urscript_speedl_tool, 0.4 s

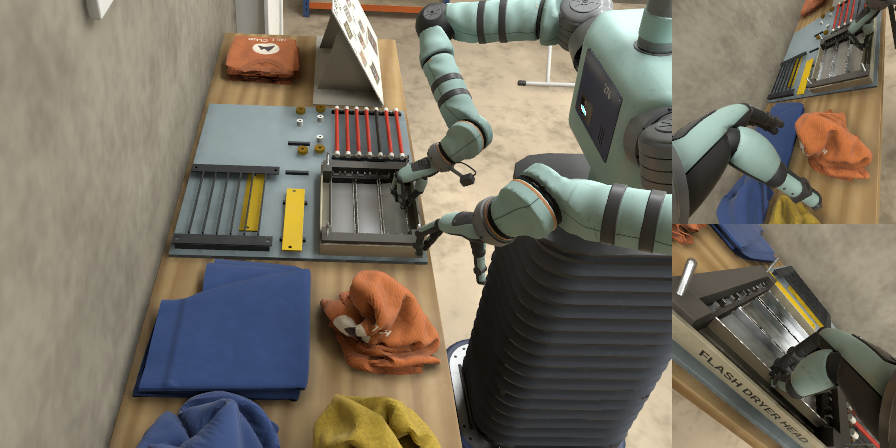R 189 886 1101, -9 100 1, -100 -9 0, 0, tips 12 35 103, 20 42 106, 5 43 105. L 201 666 691, 0 100 0, 77 0 -64, 81, tips 13 10 103, 18 -89 104, 3 -90 105. Base. Camera 927, 3 66 75, 100 -5 0

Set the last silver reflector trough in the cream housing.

speedl(in_tool([0.001, -0.003, 0.010, -0.18, 0.01, 0.00]), a=5) # right
rq_move(255) # right
set_thumb([0.000, 0.000, 0.000]) # right
set_index([0.000, 0.000, 0.000]) # right
set_middle([0.000, 0.000, 0.000]) # right
speedl(in_tool([0.000, 0.000, 0.000, 0.00, 0.00, 0.00]), a=5) # left
rq_move(0) # left
set_thumb([0.000, 0.000, 0.000]) # left
set_index([0.000, 0.000, 0.000]) # left
set_middle([0.000, 0.000, 0.000]) # left
set_base([0.000, 0.000, 0.000])
